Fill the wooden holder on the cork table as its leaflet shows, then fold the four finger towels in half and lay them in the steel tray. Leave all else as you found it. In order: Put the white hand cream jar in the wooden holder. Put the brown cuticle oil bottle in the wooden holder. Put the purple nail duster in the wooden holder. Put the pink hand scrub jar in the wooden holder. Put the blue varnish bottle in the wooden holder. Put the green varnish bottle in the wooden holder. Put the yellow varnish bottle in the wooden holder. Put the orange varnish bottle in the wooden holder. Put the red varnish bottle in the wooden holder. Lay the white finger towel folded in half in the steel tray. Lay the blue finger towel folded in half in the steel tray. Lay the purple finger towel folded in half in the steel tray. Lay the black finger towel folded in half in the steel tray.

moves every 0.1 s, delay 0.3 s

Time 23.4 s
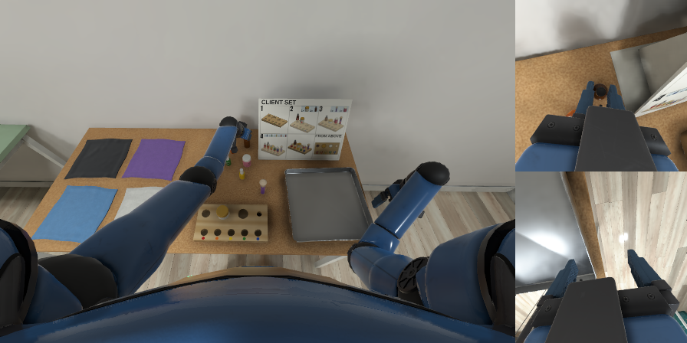C558 R628680326500600500600500501094e577647270 L486688423524582552591500459020e459619316 E500558

hold
L499493499
L499484498
L499473497
L499465496
L498459494
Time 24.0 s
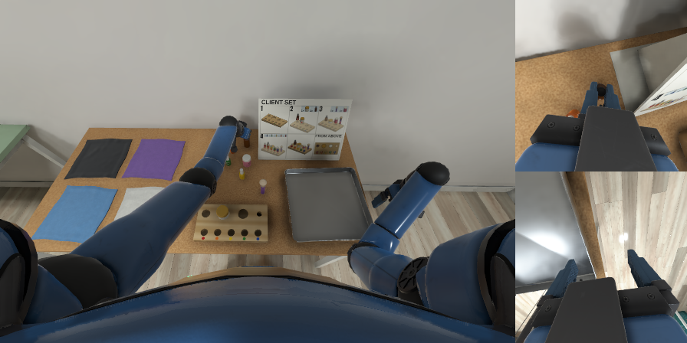C558 R628680326500600500600500501094e577647270 L486686422524582552591500459016e459620315 E500558

L497457491
L493465483500499500500
L488478474500497500500
L484489464500496500500
L481496457500496500500
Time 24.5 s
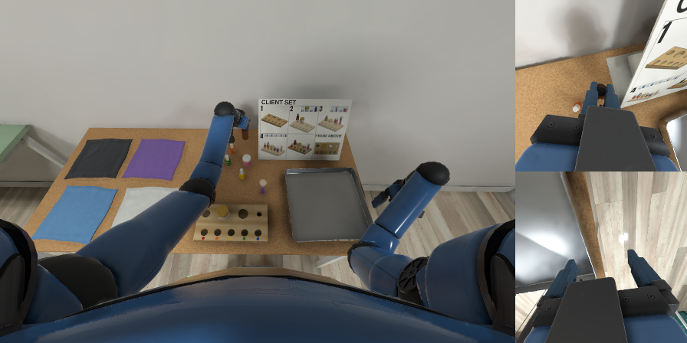C558 R628680326500600500600500501094e577647270 L484665419524582553591500459016e458626310 E500558

L480500454500495500500
L480501454500495500500
L480501455500495500500
L481501455499495500500
L480501455499495500500
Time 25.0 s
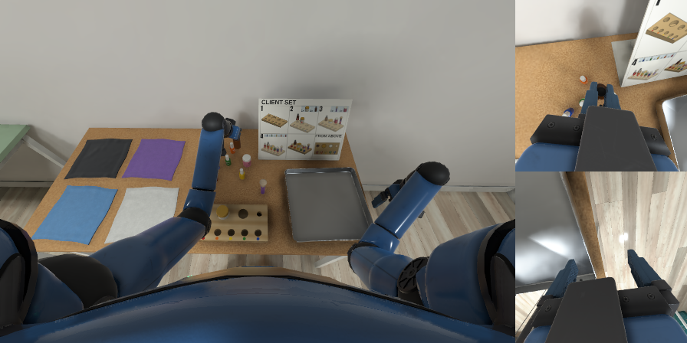C558 R629680326500600500600500501094e577647270 L474661394519581555595500467016e453642288 E500558

L480501455500496500500
L480501454500496500500
L480500454500495500500
L480500454499495500500
L481501455499495500500
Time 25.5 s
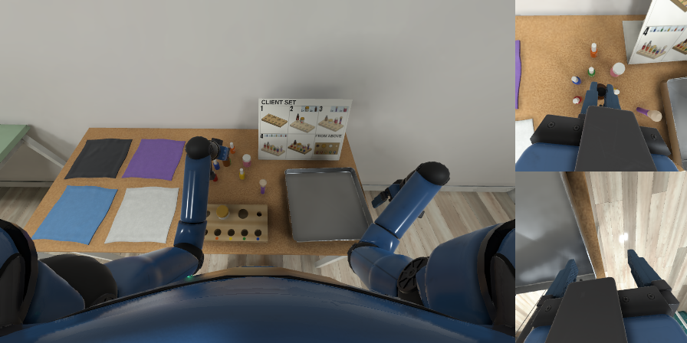C558 R629680326500600500600500501094e577647270 L465661372515581556597500475016e450649271 E500558

L481504455500496501500
L481507455500498501500
L481509455500499500500
L481511456
L483515460
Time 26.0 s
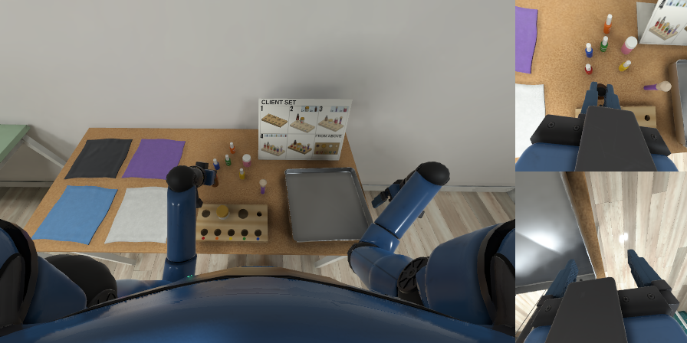C558 R629680326500600500600500501094e577647270 L454662347510582557598500483016e447653246 E500558

L487519467
L492523479
L496525490
L498521497
L499514499
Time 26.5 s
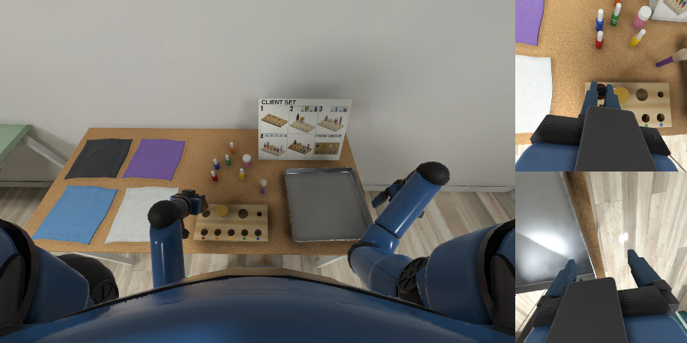C558 R629680326500600500600500501094e577647271 L446670326510582557599500483016e451649219 E500558

L500507500
hold
hold
hold
L500501499
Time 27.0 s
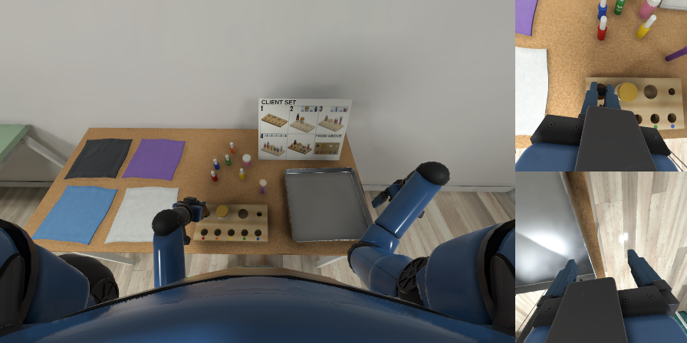C558 R629680326500600500600500501094e577647270 L445679324509582557599500483016e453647214 E500558

L500503499
L501505499499500500500
L501505500
L500505500
L500505500
L500505500
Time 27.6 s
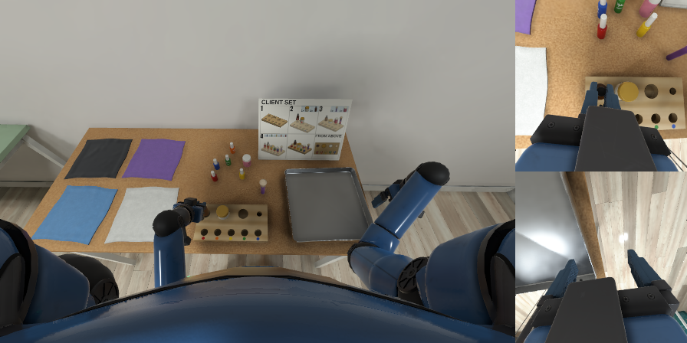C558 R629680326500600500600500501094e577647270 L445680324509582556599500483016e453647213 E500558

L500505500
L500505499
L500505499
L500505500
L500505500
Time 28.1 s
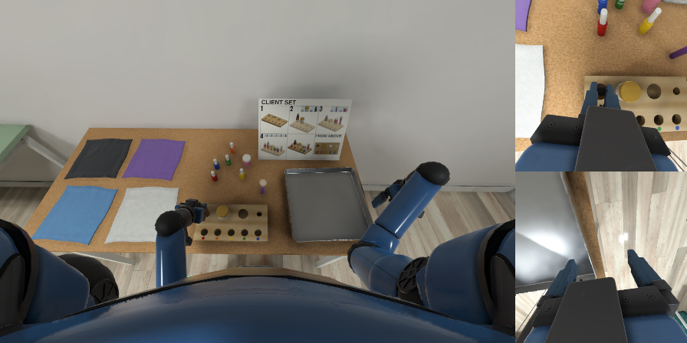C558 R629680326500600500600500501094e577647270 L445683324509582556599500483016e453647213 E500558

L500505500
L500504500
L500500500
hold
hold
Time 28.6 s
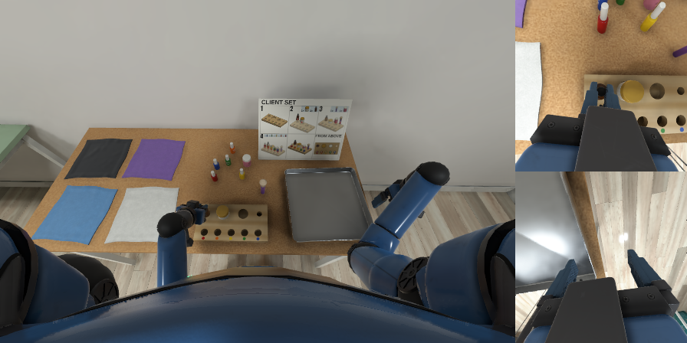C558 R629680326500600500600500501094e577647270 L445686324510582556599500483016e453646213 E500558

hold
hold
hold
L500500500500500500521
hold
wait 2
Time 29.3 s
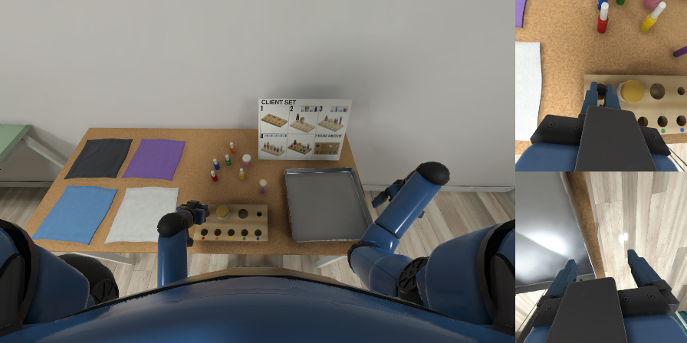C558 R628680326500600500600500501094e577647270 L445686324509582556599500483016e453646213 E500558

hold
hold
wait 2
L499493498
L499487496500500500503
L500481495
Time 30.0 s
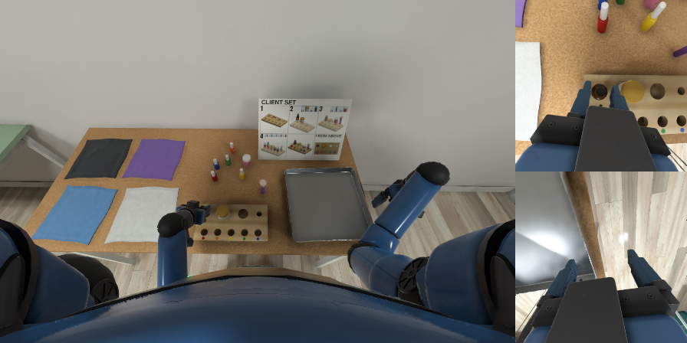C558 R629680326500600500600500501094e577647270 L445686324509582556599500483037e453646213 E500558

L503477495501500500505
L512480499502501500500
L522486505502503500503
L531493511503504499500
L536498515504504498503
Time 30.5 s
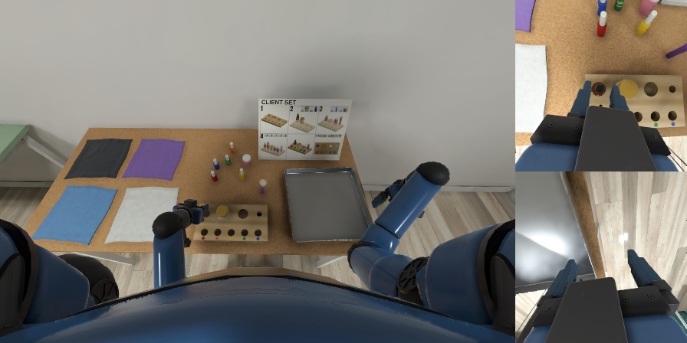C558 R629680326500600500600500501094e577647270 L446678322509582557599500483041e453646211 E500558

L538500516504504499500
L539500516504504499504
L539500516504504498500
L538502515504504498500
L537506514504504499500
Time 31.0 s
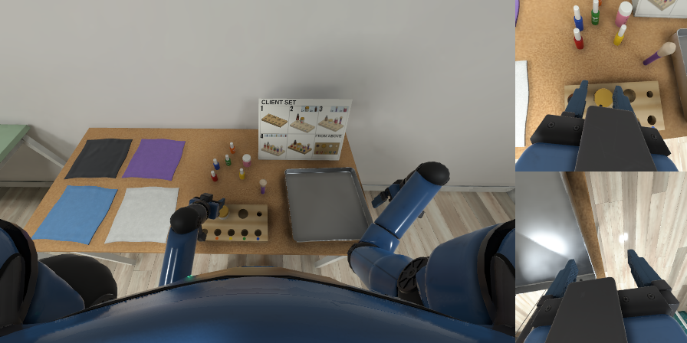C558 R629680326500600500600500501094e577647270 L462675328514578561597501477047e443648216 E500558

L536511513503503499500
L536514512503503499500
L535515512503503499500
L534516512503502499500
L533517512502502499500
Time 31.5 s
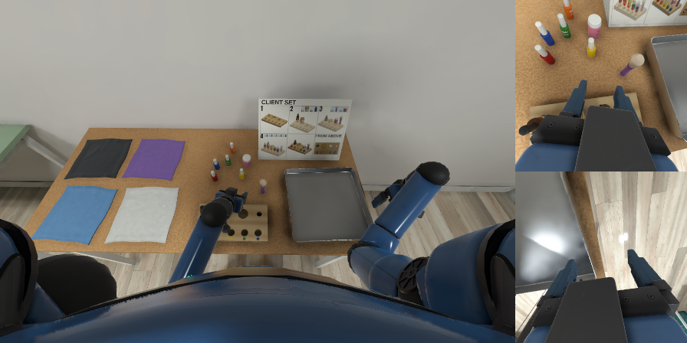C558 R629680326500600500600500501094e577647270 L483678337519573565596500471051e439651228 E500558

L527516510502502499500
L519514509
L510511508
L504508506
L500504503
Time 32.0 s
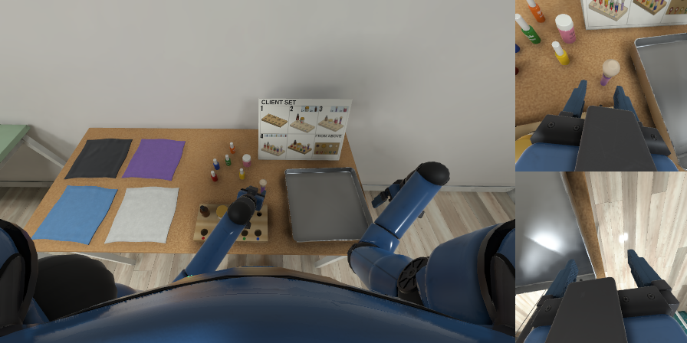C558 R628680326500600500600500501094e577647270 L501687343523570568595501467051e442652238 E500558

hold
hold
L500500499
L500501500500500499497
L501502502
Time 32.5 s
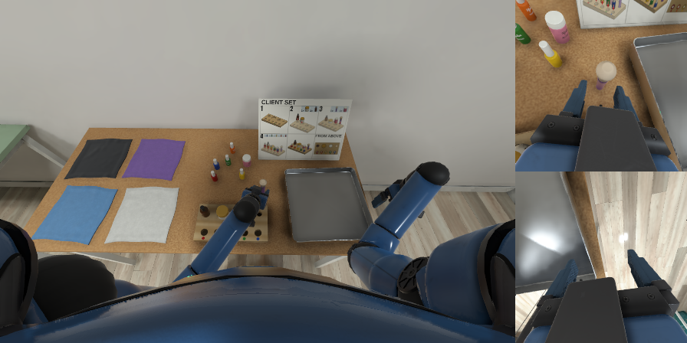C558 R629680326500600500600500501094e577647270 L504690346523570568594501467051e444653241 E500558

L502505505
L504508508
L504511510500501500494
L504511510
L504510509500500500497
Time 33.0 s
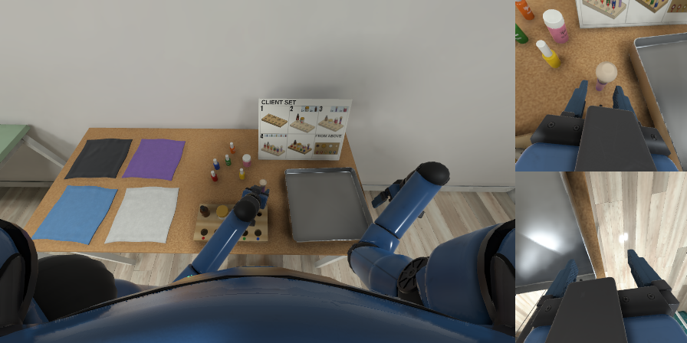C558 R629680326500600500600500501094e577647270 L505692348524569568594500467048e444653242 E500558

L503508507
L502504505
hold
hold
L500500499500500500494
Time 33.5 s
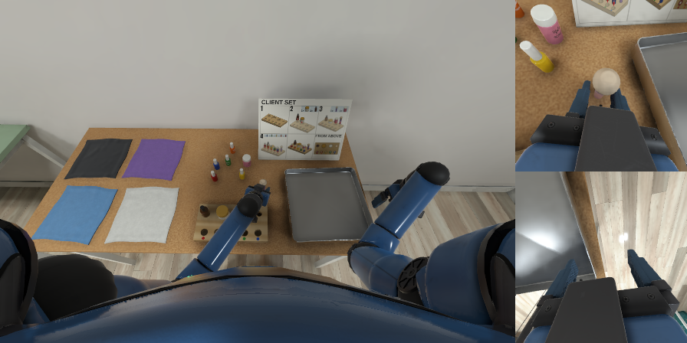C558 R628680326500600500600500501094e577647270 L507698352524569568594500466040e447653246 E500558

hold
L500500500500500500494
hold
L500500500500500500494
hold
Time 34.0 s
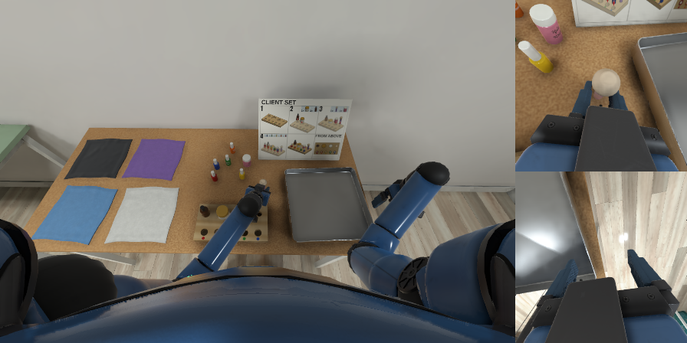C558 R629680326500600500600500501094e577647270 L507698353524569568594500466028e448653247 E500558

L499500500500500500494
hold
hold
L500500500500500500504
hold
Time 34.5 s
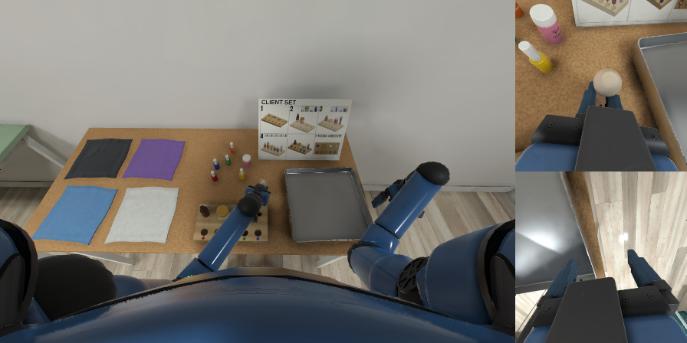C558 R628680326500600500600500501094e577647270 L507698353524569568594500466021e448653247 E500558

hold
L500495500
L500490500
L500483500
L500479499
L500477497
L499478493
L498484485
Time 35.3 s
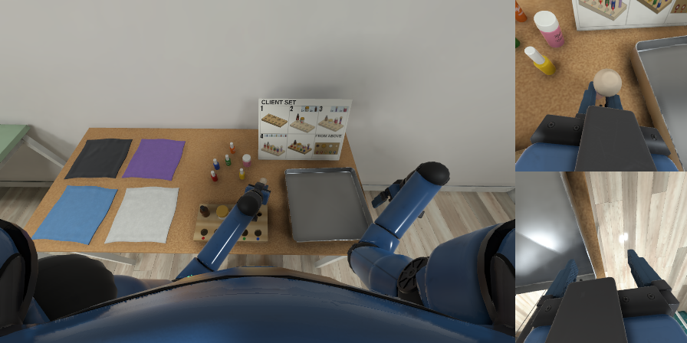C558 R628680326500600500600500501094e577647270 L507694353524569568594500466021e448653247 E500558

L497491478
L496497473
L496499471
L496500470
L496500470
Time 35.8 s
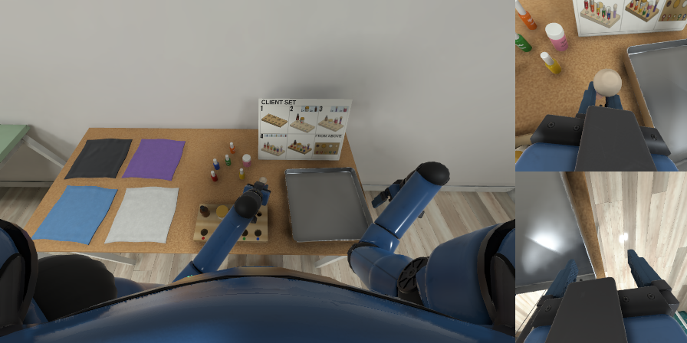C558 R628680326500600500600500501094e577647270 L506684345524569568594500466021e443653240 E500558

L496502472
L496503474
L497506480
L499508488
L500509494
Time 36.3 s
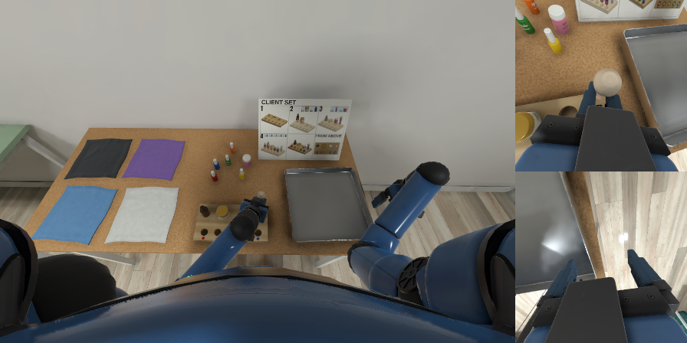C558 R629680326500600500600500501094e577647270 L504684330524569568594500467021e435651233 E500558

L500508498
hold
L500501500
hold
hold
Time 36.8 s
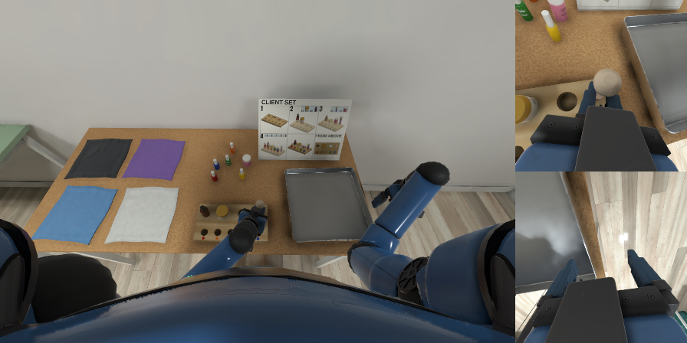C558 R629680326500600500600500501094e577647270 L503688324524569568594500466021e430650230 E500558

hold
L500502501
L500504501501500499500
L500505500
L499505499
L499505500
L500506500
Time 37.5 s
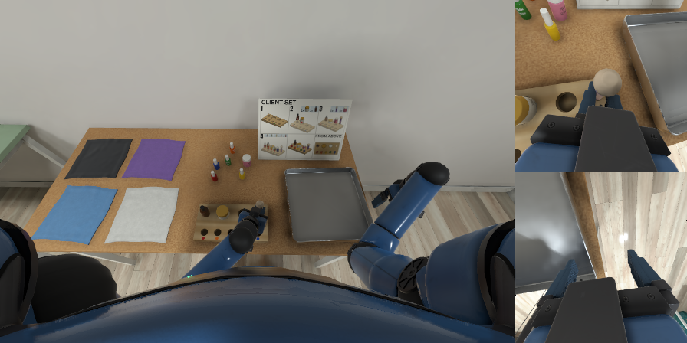C558 R628680326500600500600500501094e577647270 L503690324525569568594499466021e430650230 E500558

L500506500
L500505500
L500505500
L500505500
L500505500
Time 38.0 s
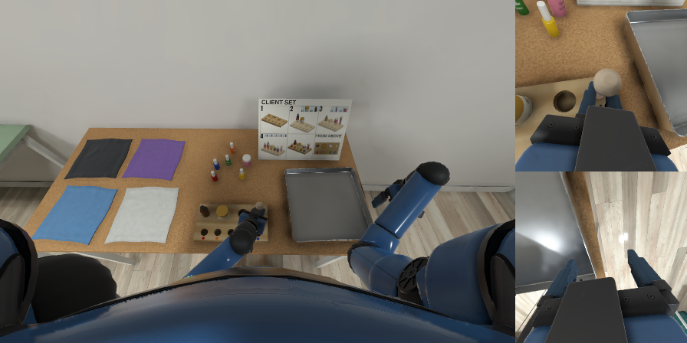C558 R629680326500600500600500501094e577647270 L503693324525569568594499466021e430650230 E500558

L500505500
L500505500
hold
L500502499
hold
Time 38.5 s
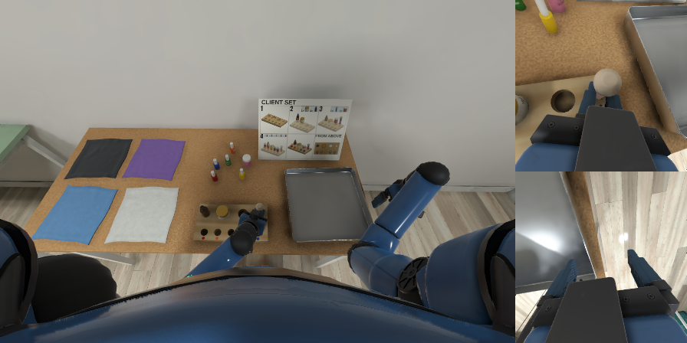C558 R629680326500600500600500501094e577647270 L503696324525569568594499466021e430650230 E500558

hold
L500500500500500500500
hold
hold
hold
L500500500500500500539
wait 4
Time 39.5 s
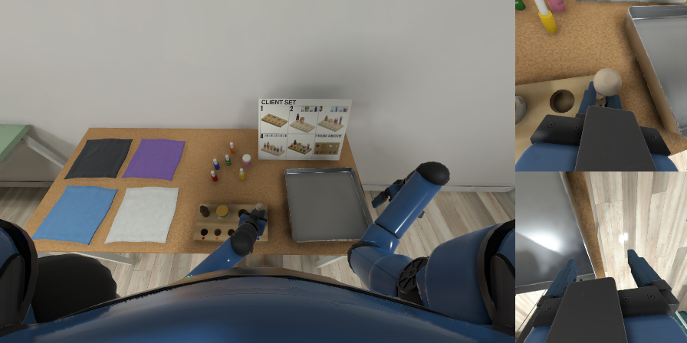C558 R629680326500600500600500501094e577647270 L503696324525568569594499467021e430650230 E500558

hold
hold
hold
hold
hold
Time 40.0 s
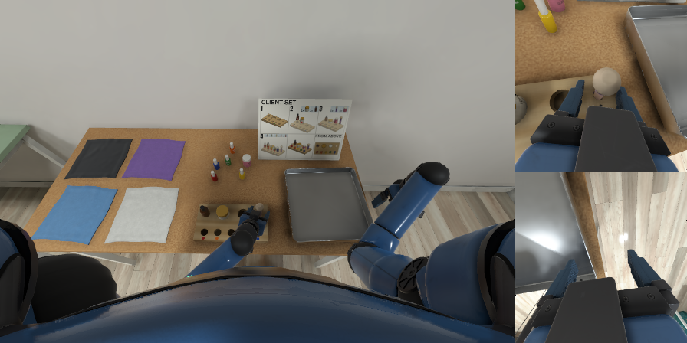C558 R628680326500600500600500501094e577647270 L503696324525568569594499467060e430650230 E500558

L498496494499500500500
L495491488
L492485482
L490479479500501500500
L485473482498502501500
L480470489496503502500
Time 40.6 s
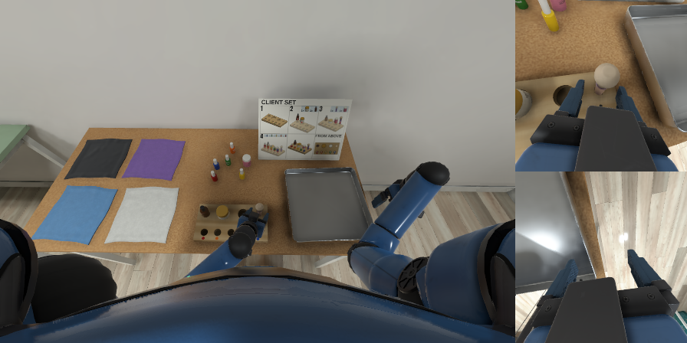C558 R628680326500600500600500501094e577647270 L502694321525569568594499466060e428649228 E500558

L476467498493505503500
L474467507492506504500
L478472516492506505500
L484479524492505505500
L492488534493505504500
